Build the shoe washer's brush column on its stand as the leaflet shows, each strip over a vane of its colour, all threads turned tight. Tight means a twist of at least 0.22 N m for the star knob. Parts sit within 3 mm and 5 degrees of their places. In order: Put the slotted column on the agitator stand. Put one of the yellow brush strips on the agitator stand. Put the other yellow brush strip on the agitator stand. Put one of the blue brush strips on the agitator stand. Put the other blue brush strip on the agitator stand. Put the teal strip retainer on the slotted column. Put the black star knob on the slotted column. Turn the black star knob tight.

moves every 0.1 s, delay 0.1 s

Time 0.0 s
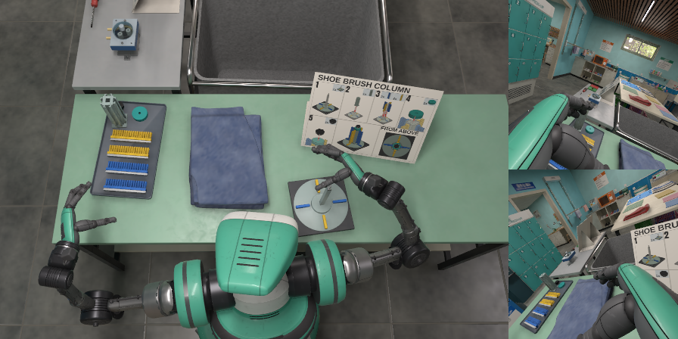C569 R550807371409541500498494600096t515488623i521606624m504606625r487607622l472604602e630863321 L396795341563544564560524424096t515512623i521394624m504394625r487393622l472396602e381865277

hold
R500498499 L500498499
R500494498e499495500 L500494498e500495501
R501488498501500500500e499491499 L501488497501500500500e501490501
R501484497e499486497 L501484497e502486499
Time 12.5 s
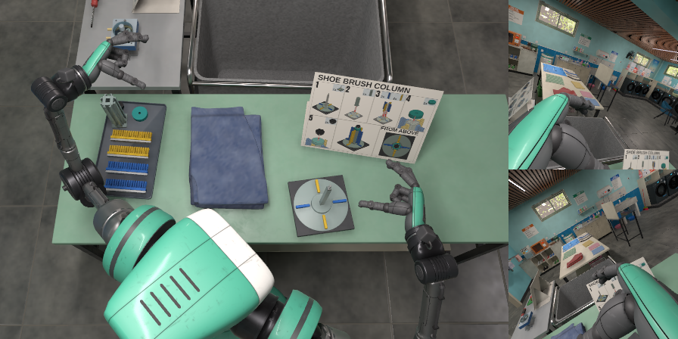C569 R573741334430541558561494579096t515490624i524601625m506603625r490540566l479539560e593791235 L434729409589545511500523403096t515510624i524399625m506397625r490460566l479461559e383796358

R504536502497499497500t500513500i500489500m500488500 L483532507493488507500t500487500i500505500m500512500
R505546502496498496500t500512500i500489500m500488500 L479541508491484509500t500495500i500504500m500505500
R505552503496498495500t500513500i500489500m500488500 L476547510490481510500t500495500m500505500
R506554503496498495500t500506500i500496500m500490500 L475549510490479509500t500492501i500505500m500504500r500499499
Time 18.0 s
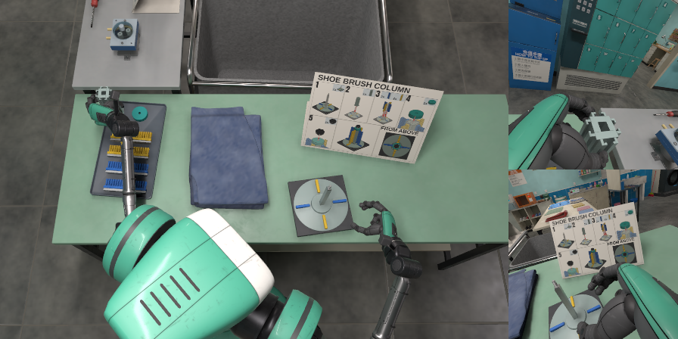C569 R581824338436567538551500586050t515514624i524579625m506580625r490540566l478539560e568822226 L377836445497558581600500504044t514483624i524424625m507424625r490460558l479460553e409837327

hold
Lt505466490r499499499l500499499
hold
L501499499
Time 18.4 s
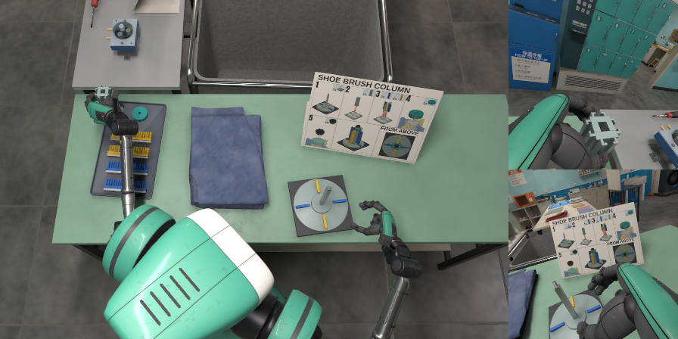C569 R581824338436567538551500586050t515514624i524579625m506580625r490540566l478539560e568822226 L377835445497558581600500504044t514483624i524424625m506424625r490459557l479459551e409836327

L506497498499501500500
L514495496498503501500
L526492493497506501500
L536491490496509501500e500502493
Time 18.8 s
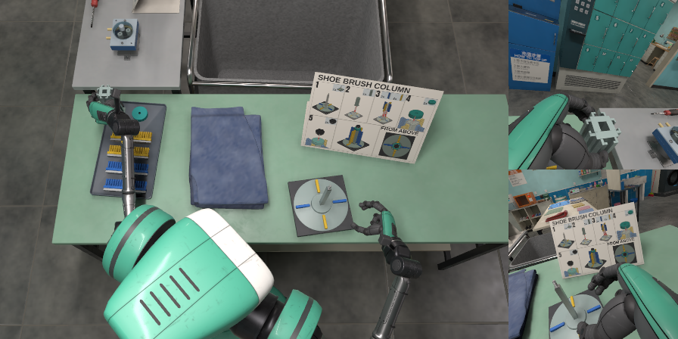C569 R581824338436567538551500586050t515514624i524579625m506580625r490540566l478539560e568822226 L380834445498559580600501502044t515483624i524424625m506424625r490458556l478458551e409837327

L545487489494511502500e500501494
L551485487493513503500e501501497
L554485487494514502500e503501499
L555486486494515501500e504501501
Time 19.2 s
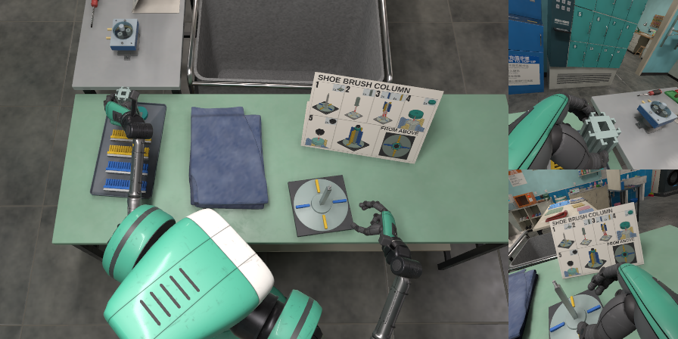C569 R581824338436567538551500586050t515514624i524579625m506580625r490540566l478539560e568822226 L401829439510567574599503484044t515483624i524424625m506424625r490458556l478458551e410838324

L555485486494515501500e505500504
L555485486495515501500e506500507
L555485487496515500500e507500509
L555485487496516500500e509500511
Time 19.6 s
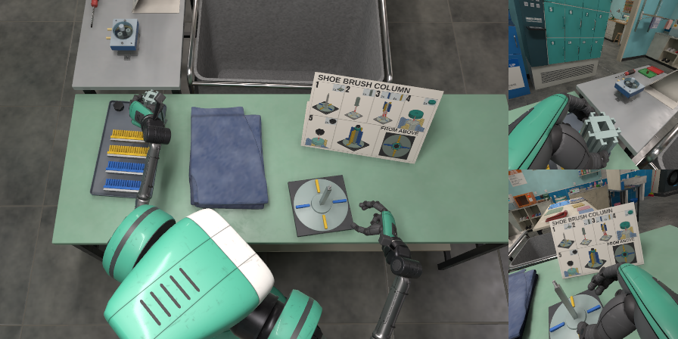C569 R581824338436567538551500586050t515514624i524579625m506580625r490540566l478539560e568822226 L425823433524572565593502463044t515483624i524424625m506424625r490458556l478458551e413838326

L555485487496516500500e511499512
L555485487497516499500e513499513
L555485487498516498500e514498513
L554486486499516498500e516498513
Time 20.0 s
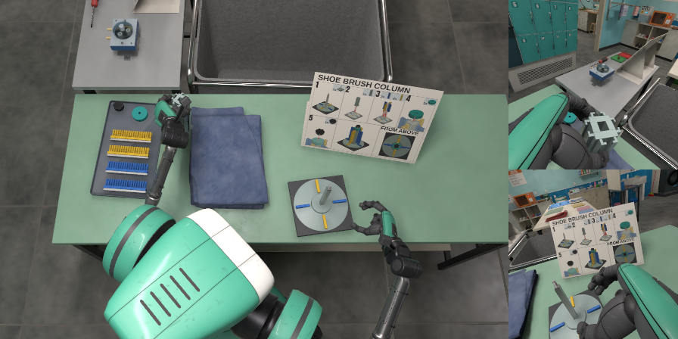C569 R581824338436567538551500586050t515514624i524579625m506580625r490540566l478539560e568822226 L449818427538575554582500443044t515483624i524424625m506424625r490458556l478458551e418837332

L554485485499515498500e518498512
L553486483499514498500e520498511
L551485479500513497500e520498508
L550486475500513497500e519499506
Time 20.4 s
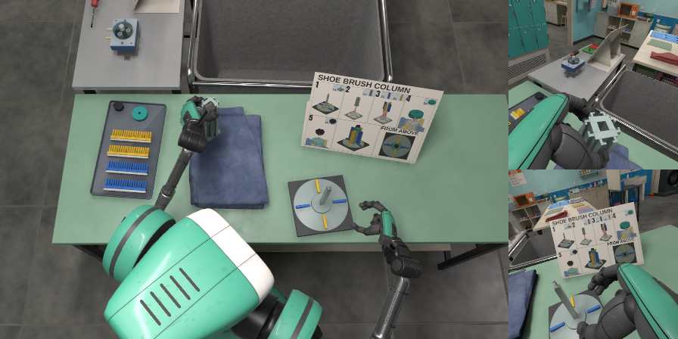C569 R581824338436567538551500586050t515514624i524579625m506580625r490540566l478539560e568822226 L473812420550574544568497427044t515483624i524424625m506424625r490458556l478458551e427837336

L548486472500512497500e513497509
L547486470501511497500e509495512
L546487468501510497500e513495510
L546487468501510496500e513493514
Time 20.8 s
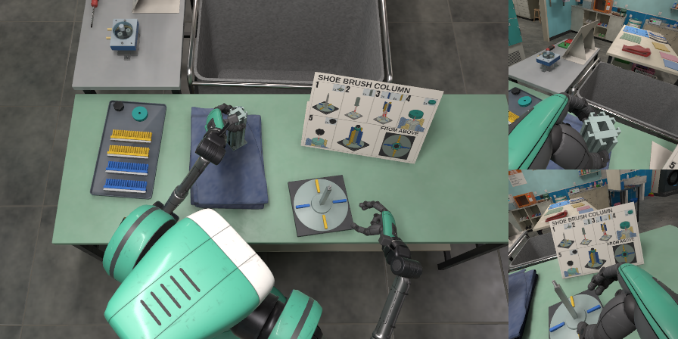C569 R581824338436567538551500586050t515514624i524579625m506580625r490540566l478539560e568822226 L494806407560572536555495417044t515483624i524424625m506424625r490458556l478458551e432835340

L547486468501510496500e515492514
L547486469501510497500e515489517
L547486468501510496500e517487518
L546487468501510496500e516485520
